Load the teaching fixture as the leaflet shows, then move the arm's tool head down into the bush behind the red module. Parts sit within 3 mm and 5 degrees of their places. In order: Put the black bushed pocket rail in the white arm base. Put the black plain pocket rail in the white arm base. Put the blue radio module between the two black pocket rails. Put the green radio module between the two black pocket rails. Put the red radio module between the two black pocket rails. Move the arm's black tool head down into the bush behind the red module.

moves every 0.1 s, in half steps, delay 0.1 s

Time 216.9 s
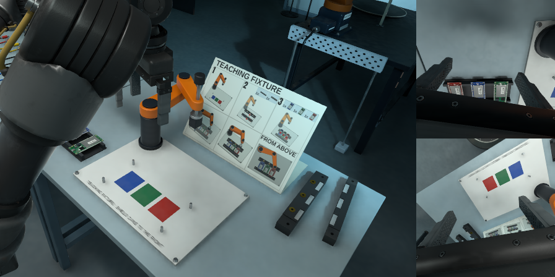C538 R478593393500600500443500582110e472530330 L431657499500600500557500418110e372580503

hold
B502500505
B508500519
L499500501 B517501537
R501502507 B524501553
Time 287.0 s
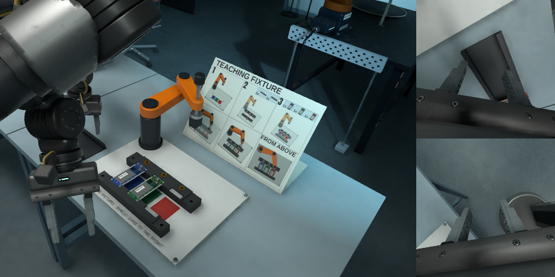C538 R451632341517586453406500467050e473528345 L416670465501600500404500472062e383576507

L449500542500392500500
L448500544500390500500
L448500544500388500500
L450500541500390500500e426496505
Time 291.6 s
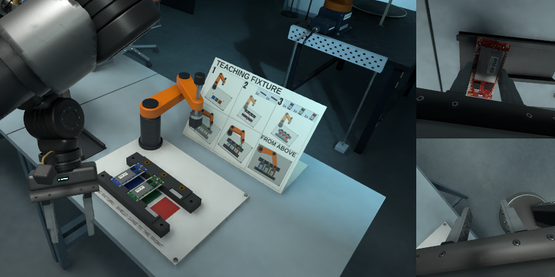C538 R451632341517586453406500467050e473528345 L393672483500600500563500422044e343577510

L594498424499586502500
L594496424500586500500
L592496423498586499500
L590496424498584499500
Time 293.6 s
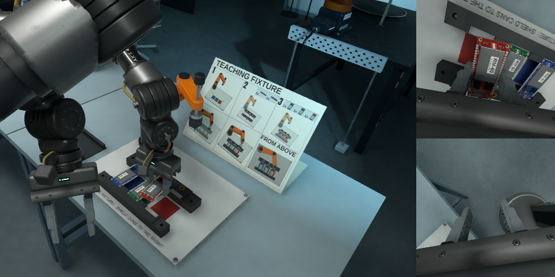C538 R451632340517586453406500467050e473528345 L482669407499600500414499552044e444573447

L515532489500514497500e504516476
L500530503e503514495
L498526503
hold
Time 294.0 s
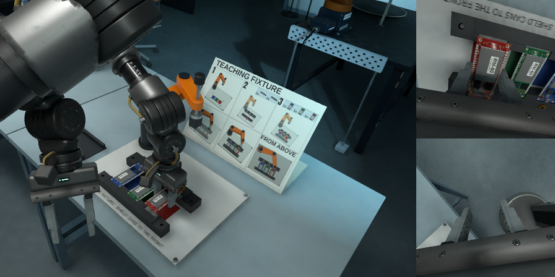C538 R451632340517586453406500467050e473528345 L486675403500600500424500565044e446576439

L500506500
L500500500
hold
hold
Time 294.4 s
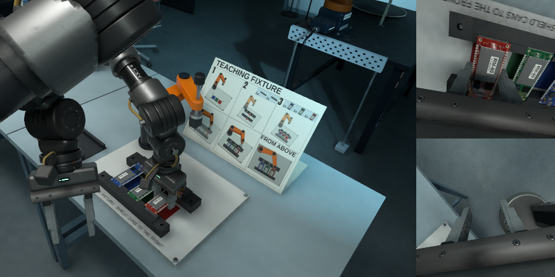C538 R451632340517587453406500467050e473528345 L486677403500600500424500564044e446577438

L501506496493500495500
L503512492489502492500
L503514495490502493500
L503510500
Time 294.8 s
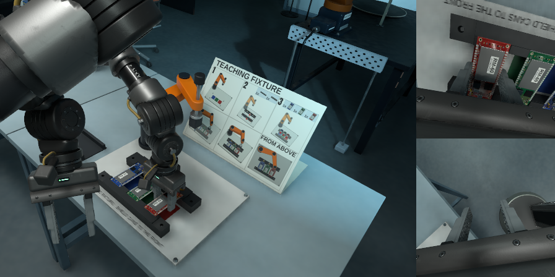C538 R451632340517586453406500467050e473528345 L487678402503600496424504565044e446578441

L503508502
L503504507
L500504510
L494504508503500500500
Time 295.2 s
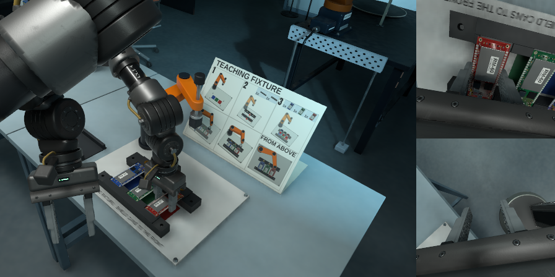C538 R451632340517587453406500467050e473528345 L487680403504600494424507565044e445579443

L494506508508500506500
L497508505510498510500
L498506503509500508500
L499504502
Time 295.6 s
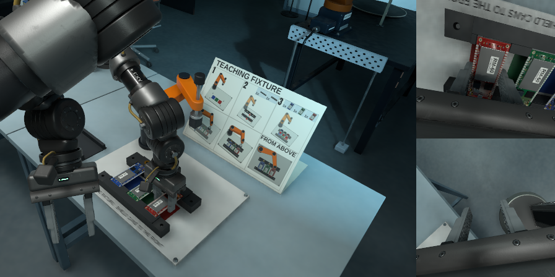C538 R451632340517586453406500467050e473528345 L487680404501600499424501565044e446580439

hold
hold
L499502502500500500516
hold
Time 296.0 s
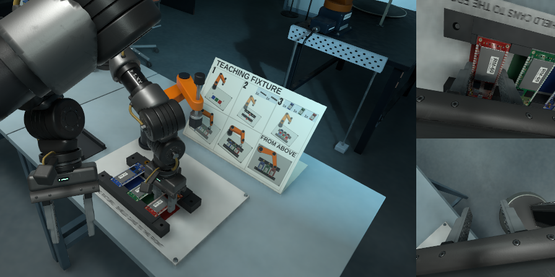C538 R451632340517586453406500467050e473528345 L487680404500600500424500565044e446580438

hold
hold
hold
hold
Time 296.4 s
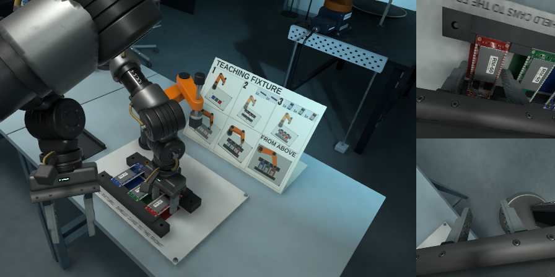C538 R451632340517586453406500467050e473528345 L486681404500600500424500565060e446580438

L501492498
L500478500
L501452506
L500426517504502498500
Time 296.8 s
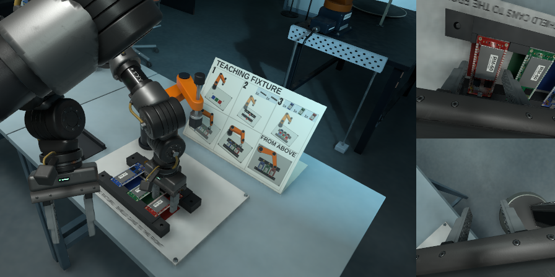C538 R451632340517586453406500467050e473528345 L487678404500600500424500565060e446579439

L503412538506508495505
L506410565511512491500
L508414586514516488500
L508418591514516488500e470422554
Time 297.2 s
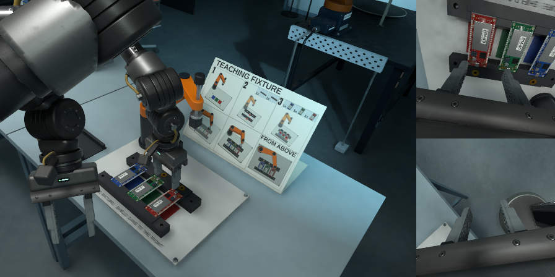C538 R451632340517586453406500467050e473528345 L487661413505600505428500569060e444566445

L507418592514516488505
L509418589512514486497
L509418589513514485500
L509418589513514485500
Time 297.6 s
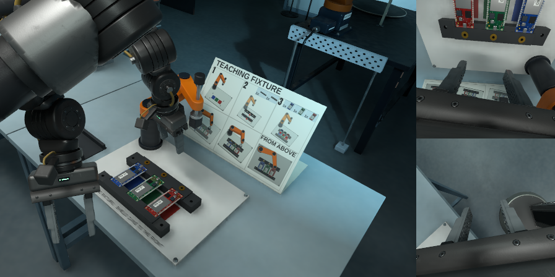C538 R451632340517586453406500467050e473528345 L489644432516598513436500577064e437551456

L509418589513514485500
L509416589511514484500
L510418590511516484500e442448548
L512418591511516484500
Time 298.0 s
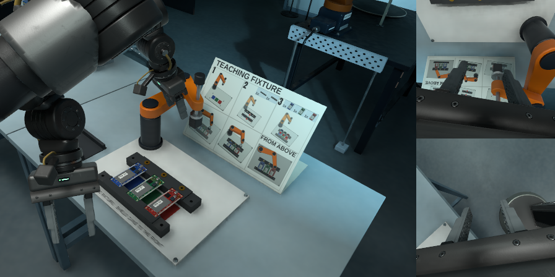C538 R451632340517586453406500467050e473528345 L491628449528594519444500583062e427540467

L517422587511516484500
L523428582509516484500
L526442572507514486500
L522460552505512489500
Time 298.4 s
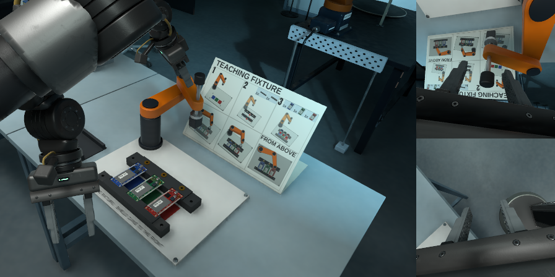C538 R451632340517586453406500467050e473528345 L495612467541589521454500589062e415532476

L514478529505508493500
L508490510
hold
hold
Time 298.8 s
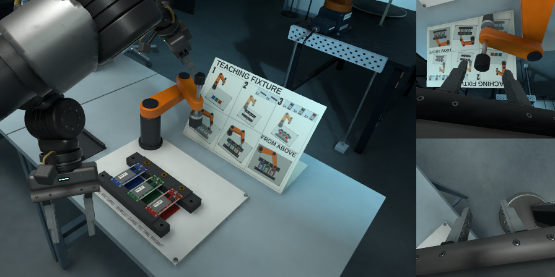C538 R451632340517586453406500467050e473528345 L497608472545587521458499591062e411532480

hold
L508510503
L517518504
L530530506498500499500
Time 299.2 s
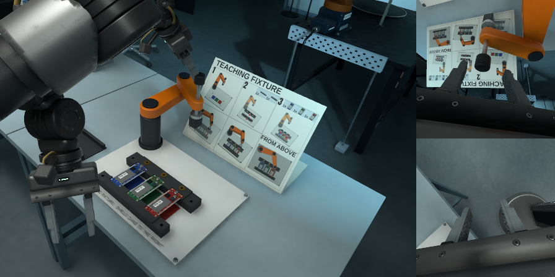C538 R451632340517586453406500467050e473528345 L498610473545587522458499591062e412532479

L536534508
L532540510
L525538510
L516534509
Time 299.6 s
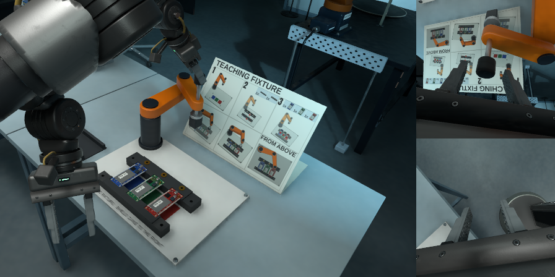C538 R451632340517586453406500467050e473528345 L504617474545587521458500591062e416537478

L513526506
L508516503
hold
hold
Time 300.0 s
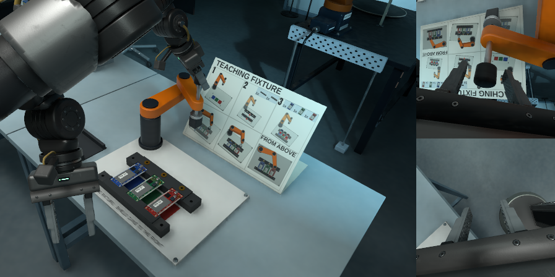C538 R451632340517586453406500467050e473528345 L507621475545587521458500591062e419542478

L498498499500500500460
L500498500500500500460
L500498500500500500460
L500500500500500500469
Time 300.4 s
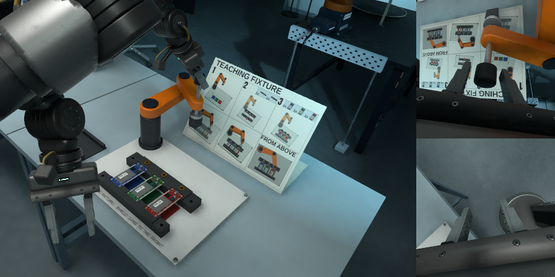C538 R451632340517586453406500467050e473528345 L507621475546587521458500591044e419542478

hold
hold
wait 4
L499500484500512500500e496492499
L496500468500522500500
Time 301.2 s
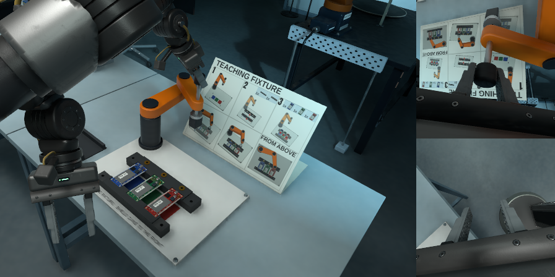C538 R451632340517586453406500467050e473528345 L507621475546587521458500591033e419542478

L494500452500532500500
L494500445500536500500
L493500437500538500500
L492498431500538500500
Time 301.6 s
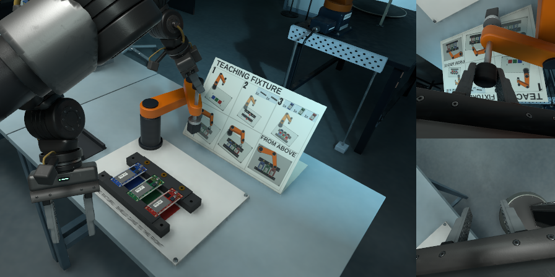C538 R451632341517586453406500467050e473528345 L506621466549586509481500598033e417540479

L490498423500536500500
L491498415500534500500
L488498412500528500500
L488498412500520500500
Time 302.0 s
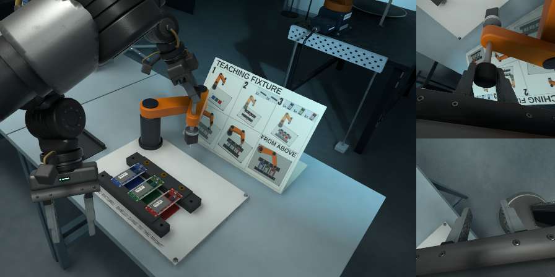C538 R451632341517586453406500467050e473528345 L504621453550586498505500600033e416540479

L489498414500512500500e521486470
L488498416499506502500e525484464
L488498416499500502500
L487498418499496502500
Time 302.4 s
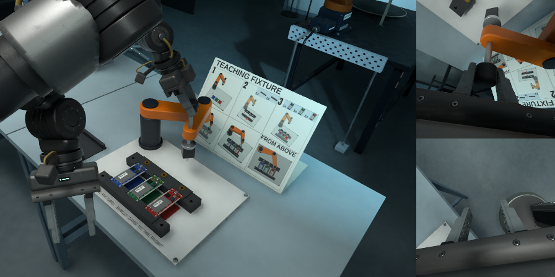C538 R451632341517586453406500467050e473528345 L502621434550586492517500599034e420538474

L489498424499492502500
L489500432499490502500
L492508445500490500500
L495518462500492500500
